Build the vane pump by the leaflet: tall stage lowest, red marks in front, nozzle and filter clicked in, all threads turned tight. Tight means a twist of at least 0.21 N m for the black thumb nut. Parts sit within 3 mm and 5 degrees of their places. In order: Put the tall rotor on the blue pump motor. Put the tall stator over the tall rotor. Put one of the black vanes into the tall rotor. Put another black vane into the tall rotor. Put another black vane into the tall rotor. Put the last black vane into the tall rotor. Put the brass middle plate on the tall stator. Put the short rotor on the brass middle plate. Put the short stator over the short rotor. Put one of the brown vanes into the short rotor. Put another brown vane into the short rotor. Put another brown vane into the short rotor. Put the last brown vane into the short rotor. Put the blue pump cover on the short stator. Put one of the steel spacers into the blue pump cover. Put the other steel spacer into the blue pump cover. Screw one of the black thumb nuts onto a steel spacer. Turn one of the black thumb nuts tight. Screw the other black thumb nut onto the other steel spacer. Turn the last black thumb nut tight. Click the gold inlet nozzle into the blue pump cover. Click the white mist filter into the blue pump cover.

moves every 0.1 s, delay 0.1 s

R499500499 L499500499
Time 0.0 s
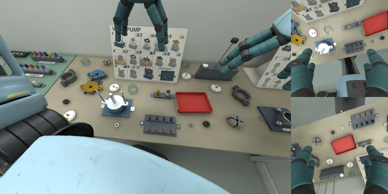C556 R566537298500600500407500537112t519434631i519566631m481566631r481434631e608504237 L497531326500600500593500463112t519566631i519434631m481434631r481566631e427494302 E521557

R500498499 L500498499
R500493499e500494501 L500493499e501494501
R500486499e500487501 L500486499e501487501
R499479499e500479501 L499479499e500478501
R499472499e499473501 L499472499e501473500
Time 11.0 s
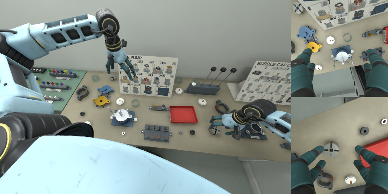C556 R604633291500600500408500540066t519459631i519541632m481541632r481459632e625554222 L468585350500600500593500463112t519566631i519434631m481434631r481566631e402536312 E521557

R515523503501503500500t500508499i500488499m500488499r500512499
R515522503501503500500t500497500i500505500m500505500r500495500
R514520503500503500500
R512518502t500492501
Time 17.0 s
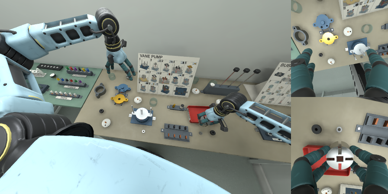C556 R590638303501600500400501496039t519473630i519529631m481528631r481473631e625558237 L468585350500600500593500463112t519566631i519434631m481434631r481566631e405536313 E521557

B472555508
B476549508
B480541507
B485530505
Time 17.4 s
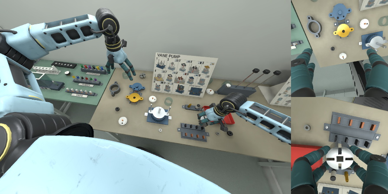C556 R591637303501600500400501496039t519473630i519529631m481528631r481473631e625558237 L469585350500600500593500463112t519566631i519434631m481434631r481566631e406536313 E521557

Rt499533486i501450469m501450469r501548470 B490519503
hold
hold
hold
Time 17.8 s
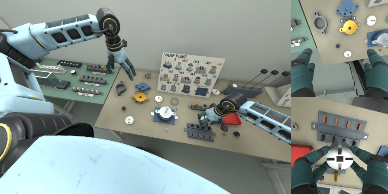C556 R591637303501600500400501496040t519473630i519529631m481528631r481473631e622558237 L469585350500600500593500463112t519566631i519434631m481434631r481566631e403535313 E521557

hold
hold
hold
hold
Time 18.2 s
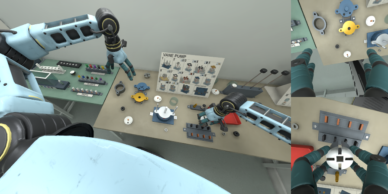C556 R590638303500600500400500496040t519473630i519529631m481528631r481473631e621558237 L468585350500600500593500463112t519566631i519434631m481434631r481566631e401536312 E521557

hold
hold
R494492501500497500500
R485484503500493500500
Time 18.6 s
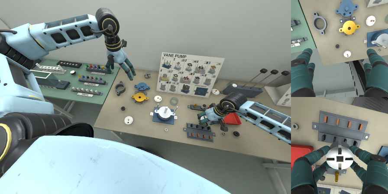C556 R590638303501600500400501496040t519473630i519529631m481528631r481473631e621558237 L468585350500600500593500463112t519566631i519434631m481434631r481566631e402536312 E521557

R473471507500485500500
R463462510500477500500
R455454513500469500500
R451450515500464500500
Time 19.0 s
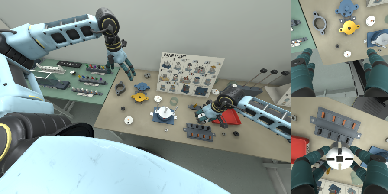C556 R583630305501600500402501481040t519473630i519529631m481528631r481473631e620557240 L468585350500600500593500463112t519566631i519434631m481434631r481566631e402536312 E521557

R447450516500459500500
R444453516500457500500
R439460517500455501500
R435468518499455501500e468487548
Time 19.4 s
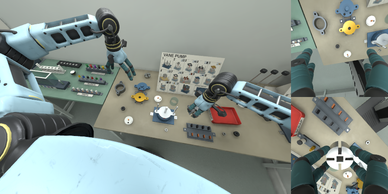C556 R567616310501600500418501442040t519473630i519529631m481528631r481473631e616553250 L468585350500600500593500463112t519566631i519434631m481434631r481566631e402536312 E521557

R432479520499455501500
R431490520500457501500t499532487i501450469m501450469r501548470
R435504519500461501500
R441517516500465501500
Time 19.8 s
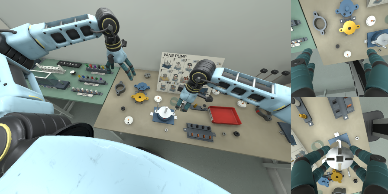C556 R547610317500600499453499412040t519473630i519529631m481528631r481473631e606550265 L468585350500600500593500463112t519566631i519434631m481434631r481566631e402536312 E521557

R457526511501473501500
R473528506501480501500i501450469m501450469r501548470
R488521502i501450469m501450469r501548470
Ri501450468m501450468r501548469
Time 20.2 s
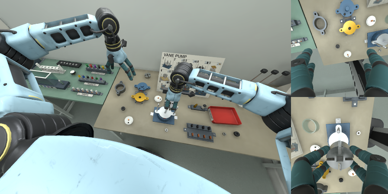C556 R534617320500600499481499402040t519473630i519529631m481528631r481473631e595553274 L469585350500600500593500463112t519566631i519434631m481434631r481566631e402535312 E521557

Ri501450468m501450468r501548469
Ri501450468m501450468r501548469
Ri501450469m501450468r501548469
Ri501450469m501450468r501548469
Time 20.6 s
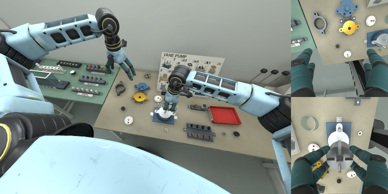C556 R533619321500600499483499401040t519473630i519529631m481528631r481473631e593554275 L468585350500600500593500463112t519566631i519434631m481434631r481566631e402536312 E521557

Ri501450468m501450468r501548469
Ri501450468m501450468r501548469
Ri501450468m501450468r501548469
R502498498i501450468m501450468r501548469
Ri501450468m501450468r501548469
Ri501450468m501450468r501548469
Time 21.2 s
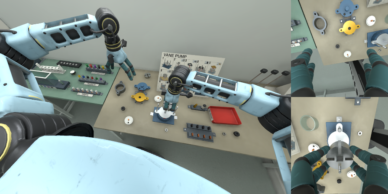C556 R533619321500600499483499401040t519473630i519529631m481528631r481473631e594554275 L468585350500600500593500463112t519566631i519434631m481434631r481566631e402536312 E521557

Ri501450468m501450468r501548469
Ri501450468m501450468r501548469
Ri501450468m501450468r501548469
Ri501450468m501450468r501548469
R500499499i501450468m501450468r501548469
R499502499i501450468m501450468r501548469
R499504499i501450468m501450468r502548469
R499505499i502450468m501450468r502548469
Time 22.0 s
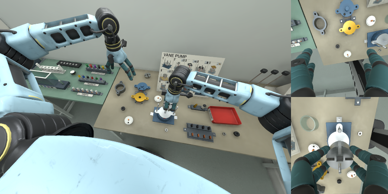C556 R533620321500600499483499401040t519473630i519529631m481528631r481473631e594555275 L468585350500600500593500463112t519566631i519434631m481434631r481566631e402536312 E521557

R500506498i502450468m502450468r502548469
R500506498i502450468m502450468r502548469
R501507498i502450468m502450468r502548469
R500508498t499532488i502450469m502450468r502548469
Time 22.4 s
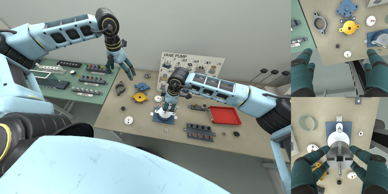C556 R533622321500600499483499401040t519473630i519529631m481528631r481473631e593556275 L468585350500600500593500463112t519566631i519434631m481434631r481566631e402536312 E521557

R500511499i502450469m502450468r502548469
R500513499i502450469m502450468r502548469
R500517499t499532487i502450468m502451468r502548469
R500522498i502450468m502451468r502548469
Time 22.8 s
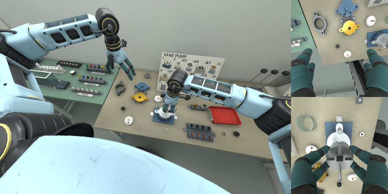C556 R533626321500600499483499401040t519473630i519529631m481528631r481473631e593557275 L468585350500600500593500463112t519566631i519434631m481434631r481566631e402536312 E521557

R500525499501499500500i502450468m502451468r502548469
R500526499i502450468m502451468r502548469
R500524499i502450468m502451468r502548469
R500521499i502450468m502451468r502548469
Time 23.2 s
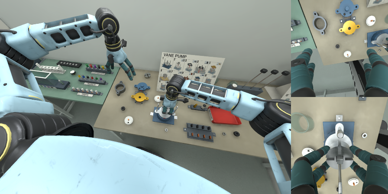C556 R533633321500600499484499401040t519473630i519529631m481528630r481473631e592561275 L468585350500600500593500463112t519566631i519434631m481434631r481566631e402536312 E521557

R500517499i502450468m502451468r502548469
R500511499i502450468m502451468r502548469
R500506499i502450468m502451468r502548469
R500503499i502450468m502451468r502548469
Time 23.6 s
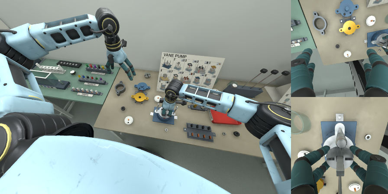C556 R533639321500600500484500401040t519473630i519529631m481528630r481473631e591564275 L468585350500600500593500463112t519566631i519434631m481434631r481566631e402536312 E521557

Ri502450468m502451468r502548469
Ri502450468m502451468r502548469
Ri502450468m502451468r502548469
Ri502450468m502451468r502548469
Ri502450468m502451468r502548469
R500500499t499517495i501471489m501471489r501528489 L499503501t500488500i500512500m500512500r500488500
Rt500499500i500499500m500499500r500499500 L496510504500501500500t500489504i500517505m500517505r500483505
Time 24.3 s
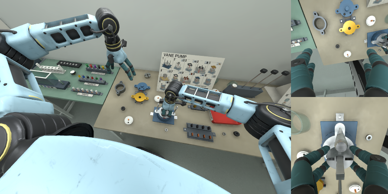C556 R533640321500600500484500401040t519473630i519529631m481528630r481473631e590564275 L468585350500600500593500463112t519566631i519434631m481434631r481566631e402536312 E521557

Rt500498500i500502500m500502500r500498500 L492522510500502500500t500497500i500503500m500503500r500497500
Rt500496500i500504500m500504500r500496500 L488536517500503500500t500498499i500502499m500502499r500498499
R500495499t500491500i500509500m500509500r500491500 L484547523500504500500t500501497i500497497m500497497r500503497
R501486499t499490501i500509500m500509500r500489500 L481555527501506500500t500499498i500500498m500500498r500500498
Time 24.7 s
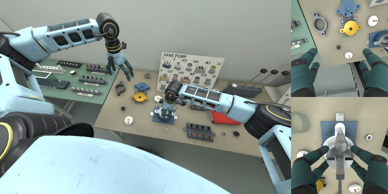C556 R533640321500600500484500401046t519470630i519532631m481531631r481470631e590564275 L467590353500600500592500462099t519558632i519443633m481443633r481557633e402537312 E521557

R504473497500498500500m500507500r500492500 L479559528501507500500t500497499i500503499m500503499r500497499
R510461494500494500500t499497500i500502500m500503500r500497500 L479561528501508500500t500482502i500526502m500526502r500474502
R519451490500489500500 L479561529501508500500t500497500i500502500m500502500r500497500e509514508
R528444485500484500500t500501500 L479561529501508500500t500501500e512514512
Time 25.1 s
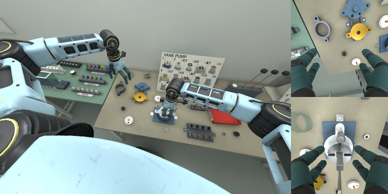C556 R534634320500600500486500401063t518461631i519540631m481539631r481461631e593561274 L461608361500600499590499456089t519553631i519448632m481448632r481552632e402542313 E521557

R536442482500480500500 L479561530501508500500i500490498m500490498r500510498e516514513
R542445478499477500500 L478562530502508500500
R547452476499475500500 L479560530502507500500
R552462474499474500500 L479559528502506500500
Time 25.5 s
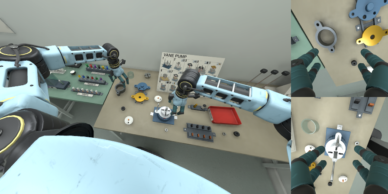C556 R543618316499600501504501400062t518461631i519539631m481539631r481461631e603553268 L455626370500600498586499449090t519553631i519447631m481447631r481553631e407546316 E521557

R555475472499474500500e537485455 L481552525502505500500
R558489471500474499500e533490453 L485543520502504500500
R557504471500474499500 L490529514
R555519472500474499500 L494516508
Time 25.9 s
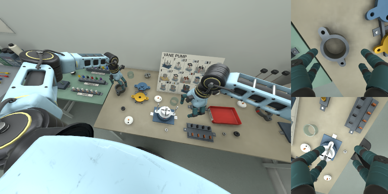C556 R558608309499600500530501405062t518461631i519539631m481539631r481461631e614547255 L449643379500600499583499444091t519554631i519446631m481446631r481554631e413553320 E521557

R551533474499474500500 L498507504501501500500
R546545476499474500500
R541554479500475500500
R537558481500477499500
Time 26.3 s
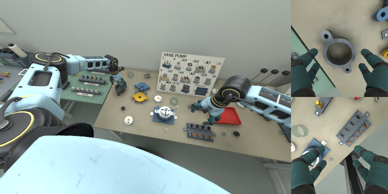C556 R574616301499600500554500416062t518462631i519539631m481539631r481461631e621549241 L447647381500600500582500443091t519554631i519446631m481446631r481554631e415555321 E521557

R531554483501481499500
R525545486500485499500
R518532489
R510518494500495499500
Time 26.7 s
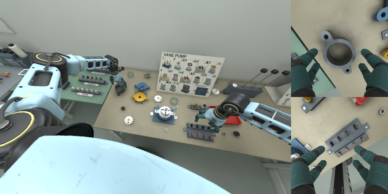C556 R584632296500600500571500430061t518462631i519539631m481539631r481461631e623554234 L447647381500600500582500443091t519554631i519446631m481446631r481554631e415555321 E521557

hold
R502502498501499500500
hold
hold
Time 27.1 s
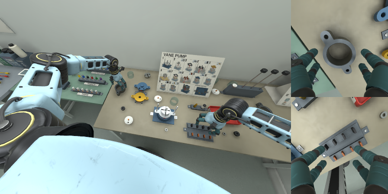C556 R587637295500600500574500433061t518462631i519539631m481539631r481461631e623555233 L447647381500600500582500443091t519554631i519446631m481446631r481554631e415555321 E521557

hold
L500507498
L500515498
L500522498
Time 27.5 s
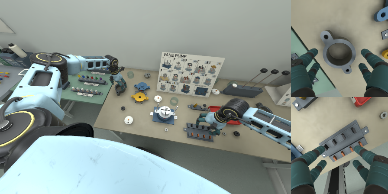C556 R587637295500600500575500433061t518462631i519539631m481539631r481461631e623555232 L447648381500600500582500443091t519554631i519446631m481446631r481554631e415556321 E521557

L499522499
L499517499
hold
hold
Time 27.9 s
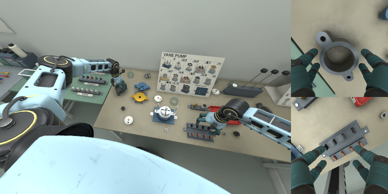C556 R587637295500600500575500433061t518462631i519539631m481539631r481461631e623555232 L447654381500600500582500443091t519554631i519446631m481446631r481554631e418559322 E521557

hold
hold
Lt500495500i500505500m500505500r500494500
hold
Lt500495500i500505500m500505500
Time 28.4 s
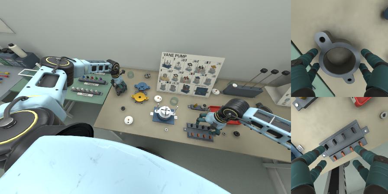C556 R587637295500600500575500433061t518462631i519539631m481539631r481461631e623555232 L447655381500600500582500443090t519553631i519447631m481447631r481553631e418560322 E521557

Lt500495500i500505500m500505500r500494500
Lt500495500i500505500m500506500r500494500
Lt500495500i500506500
Lt500499500i500506500m500506500r500499500
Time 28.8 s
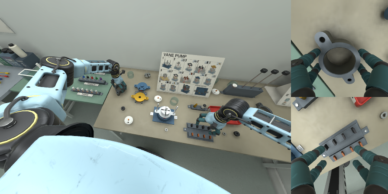C556 R587637295500600500575500433061t518462631i519539631m481539631r481461631e623555232 L447655381500600500582500443078t519546631i519453631m481453631r481546631e418560322 E521557

Lt500493500i500511500m500511500r500488500
Lt500477497i500534495m500534495r500465494
Lt500463492i500553484m500553484r500446483
L501497498t500459489i500558478m500558478r500441477
L503490497500499500500t500461490
R499500499 L507481494500496500500t499462490r500443477
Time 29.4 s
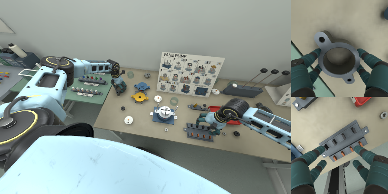C556 R587637295500600500575500433061t518462631i519539631m481539631r481461631e623555232 L447655381500600500582500443071t519543630i519456631m481456631r481543631e418560322 E521557

L517467487501491500500
L528456479501487500500
L539448472501482500500
L545447468500479500500
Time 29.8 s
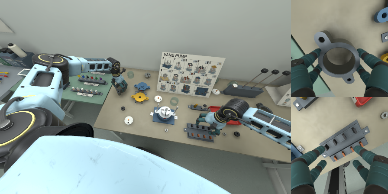C556 R587637294500600500575500433061t518462631i519539631m481539631r481461631e623555231 L451649378500600500586500448071t519542630i519456631m481456631r481543631e415555321 E521557

Re499500502 L547448467500476500500e497477500
L547451466500475500500e501478502
L546453467500474500500
L545454467500474500500
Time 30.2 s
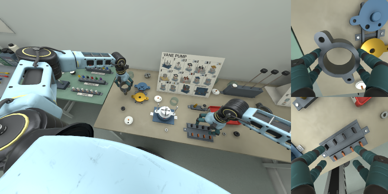C556 R587638295500600500575500433061t518462631i519539631m481539631r481461631e623556232 L464635369500600501595501469071t519542630i519456631m481456631r481543631e412549320 E521557

L544456468500474499500
L543457469500474499500
L543460469500474499500
L544463469500474500500
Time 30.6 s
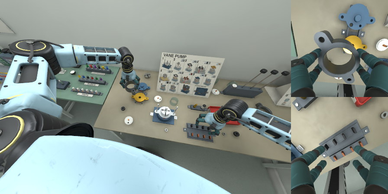C556 R587638295500600500575500433061t518462631i519539631m481539631r481461631e623556232 L477623360500600501600500496071t519542630i519456631m481456631r481543631e414545321 E521557

L545468467499474500500
L548473465499474500500e531487512
Re500497503 L550480464500474500500
L551486462500474500500
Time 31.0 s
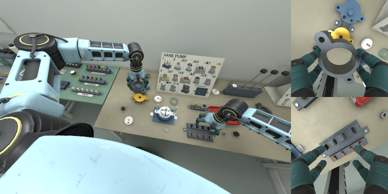C556 R587638295500600500575500433061t518462631i519539631m481539631r481461631e623556232 L490613351500600500597500524071t519542630i519456631m481456631r481543631e420541324 E521557

L553491461500474499500
L555494459500474499500
L558496458500474499500
L559497456500475500500
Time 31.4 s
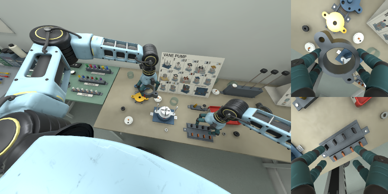C556 R587638295500600501575500433061t518462631i519539631m481539631r481461631e623555232 L506610339499600501587500549071t519542630i519456631m481456631r481543631e432539328 E521557

L559499456500477500500
L557501458500479499500
L547506465500483499500
L534509474500488499500
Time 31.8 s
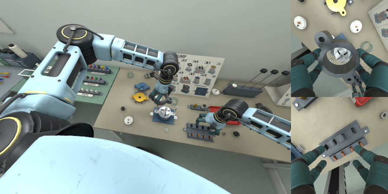C556 R587638295500600500575500433061t518462631i519539631m481539631r481461631e623555232 L524610327499600501572500569071t519542630i519456631m481456631r481543631e449539329 E521557

L519508484500493499500
hold
hold
hold
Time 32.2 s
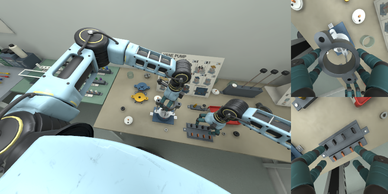C556 R587638295500600500575501433061t518462631i519539631m481539631r481461631e622555232 L533613321499600500564500577071t519542630i519456631m481456631r481543631e458541328 E521557

R499499499 L499497499
hold
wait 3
L497497500
hold
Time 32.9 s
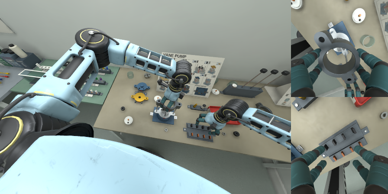C556 R587638295500600500575501433061t518462631i519539631m481539631r481461631e622555232 L533614320500600500564500577071t519542630i519456631m481456631r481543631e459541328 E521557

Lt499462491i501558478m501558478r501444477
Li501558478m501558478r501444477
Li501558478m501558478r501444477
Li501558478m501558478r501444477
Li501558478m501558478r501444477
L499498500i501558478m501558478r501444477
L499499501499499499500i501558478m501558478r501444477
